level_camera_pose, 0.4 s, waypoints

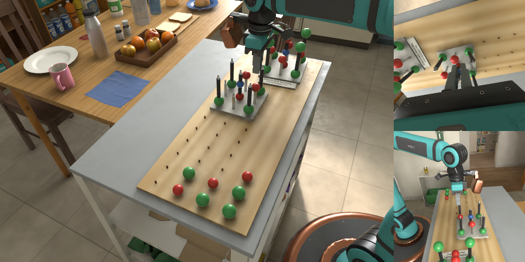R 149 511 794, 0 100 0, -48 0 -88, 8. Camera 689, -5 69 72, 100 7 0
R537628448500600500452500412008

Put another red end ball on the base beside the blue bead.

R532619422500600500452500412040
